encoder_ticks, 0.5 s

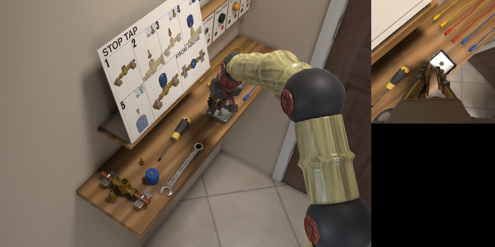R joints 54 14 29 83 2 31 -4, 444 -568 77, 23 -29 -93, -79 -62 0, 15. Torso joints 119. Camera 206 371 1040, 23 -63 -74, -93 -37 3
2668,2211,2379,2995,2076,2404,1997,15,119

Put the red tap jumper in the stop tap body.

2579,2077,2454,3115,2274,2294,1723,24,119
